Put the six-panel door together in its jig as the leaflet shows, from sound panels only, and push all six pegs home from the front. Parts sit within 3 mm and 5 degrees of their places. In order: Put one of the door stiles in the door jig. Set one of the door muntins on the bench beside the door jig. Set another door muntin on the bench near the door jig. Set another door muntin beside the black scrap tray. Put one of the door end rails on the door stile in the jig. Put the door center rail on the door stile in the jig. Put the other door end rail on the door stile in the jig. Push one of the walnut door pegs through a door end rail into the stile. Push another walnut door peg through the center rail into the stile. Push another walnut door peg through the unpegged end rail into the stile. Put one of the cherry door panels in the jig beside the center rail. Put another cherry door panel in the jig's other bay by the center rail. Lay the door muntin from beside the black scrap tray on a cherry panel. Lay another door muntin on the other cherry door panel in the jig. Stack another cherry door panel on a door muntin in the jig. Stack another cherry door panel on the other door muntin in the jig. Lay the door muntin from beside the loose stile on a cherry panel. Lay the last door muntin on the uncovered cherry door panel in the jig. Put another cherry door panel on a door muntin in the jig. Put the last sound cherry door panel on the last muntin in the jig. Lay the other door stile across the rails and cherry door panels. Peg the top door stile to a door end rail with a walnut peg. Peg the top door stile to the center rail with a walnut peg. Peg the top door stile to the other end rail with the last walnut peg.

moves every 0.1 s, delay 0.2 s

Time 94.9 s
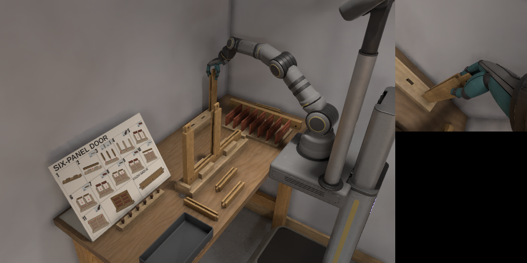C535 R525689644500600501416500555017t514524605i519554605m503553605e590639565

R500479501
R500468501
R500462500
R500463500
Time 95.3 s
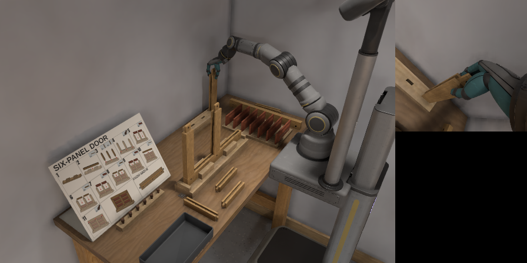C535 R525687644500600500416500555017t513524605i518554606m503553605e590639566

R501469500
R501479500
hold
hold
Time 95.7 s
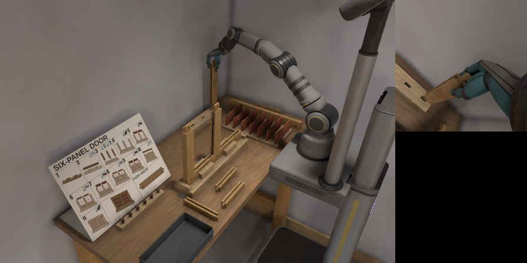C535 R524677644500600501416500555017t513524605i518553606m503553605e590640567

hold
hold
hold
R501493491
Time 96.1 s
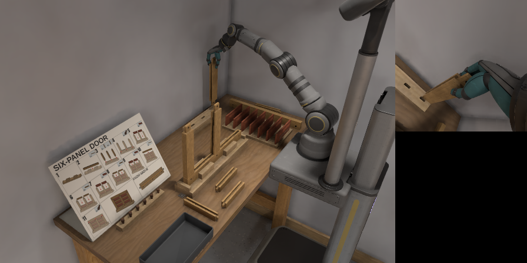C535 R525673644500600501416500555017t513524605i518553606m503553605e591640567

R503488480
R505481463
R509477450499501500500
R513478439e526458446
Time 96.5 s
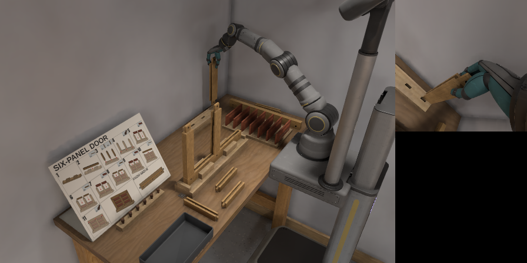C535 R525673643500600501416500555017t513524605i518553606m503553605e591638565

R518481432e537459445
R524488429e549463448
R529493429499500500500
R532499429
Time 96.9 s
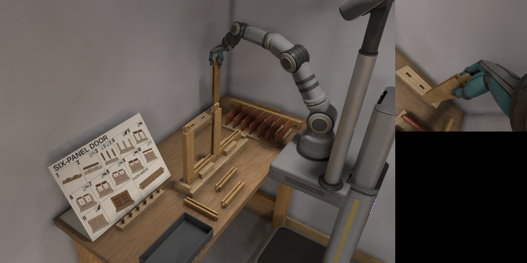C535 R528666625500600500417500555017t513524605i518553606m503553605e598626550

R534502430498500500500
R535504431
R536505434499500500500
R533505442
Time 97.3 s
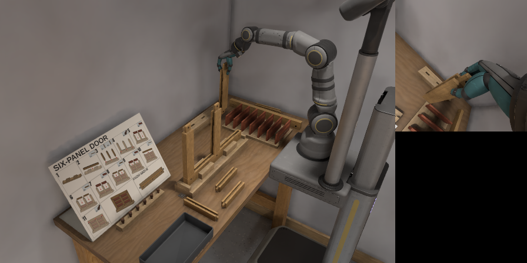C535 R537664603499600500417499556017t513524605i518553606m503553605e618617538

R529506452
R521507466
R513508479
R507506489
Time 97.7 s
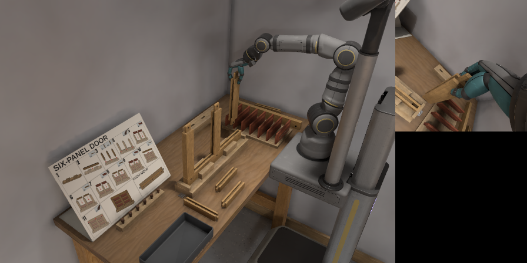C535 R547666583498600499417499556017t513523605i518553606m503553605e639617534

hold
R501501499
hold
hold
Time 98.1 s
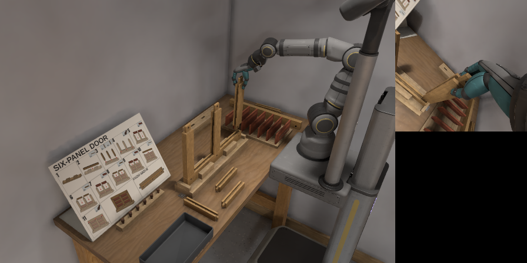C535 R550668578499600499417499556017t513523605i518553606m503553605e645618532

R501503501
R502506500500501500500
R502509500
R501510500
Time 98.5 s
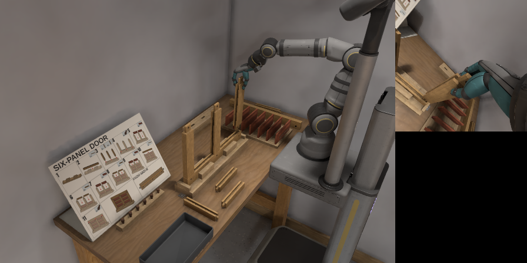C535 R550669577499600499417500556017t513523605i518553606m503553605e645618532

R500511501
R500511501
R500511501
R500510501
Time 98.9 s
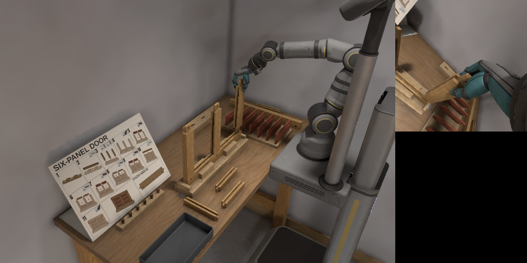C535 R551672577499600499418500557017t513523605i518553606m503553605e645618532

R500507501
hold
hold
hold
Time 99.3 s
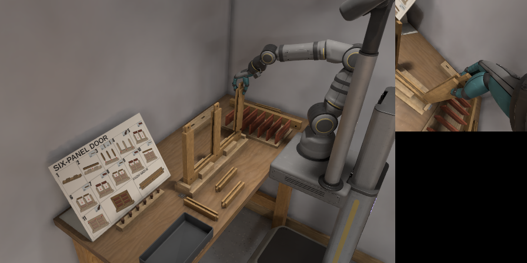C535 R551675577499600499418500557017t513523605i518553606m503553605e645618532

R500500501
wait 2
R499504501
R499508502499500500500
R499511502
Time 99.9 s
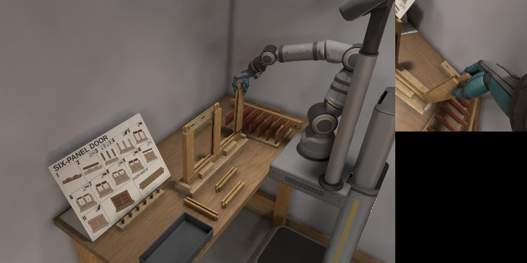C535 R551676577499600499418500557017t513523605i518553606m503553605e645618532

R499511502
R499508501
hold
hold
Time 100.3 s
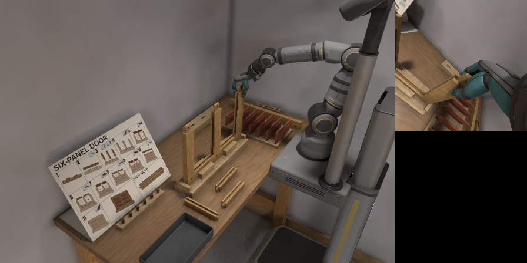C535 R551679578499600498418500557017t513523605i518553606m503553605e644618532

hold
Rt499502500i499500500m500500501
R500498501t500501500i499500500m500500501
R500491501t500499500i500501500m500501500
R500483501
R500475501t500499500i501501500m500502499
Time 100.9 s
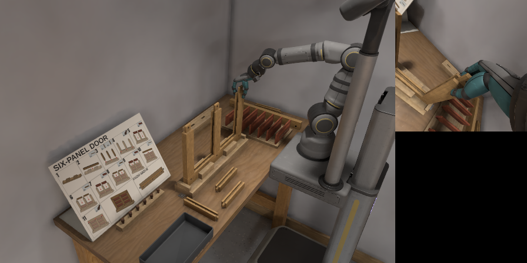C535 R551679578499600498418500557019t513522605i517555606m503554606e643618532

R500471501t500498500i500502500
R500470501t500494500i500506500m500506500
R499470501t500493499i500508499m500508500
R499472502
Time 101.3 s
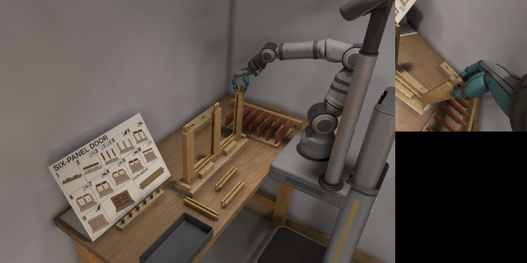C535 R551673578499600498418500557022t513521605i518556606m503556605e644618532

R498475504i500504500
R497479511t500499500
R495482517
R494485521
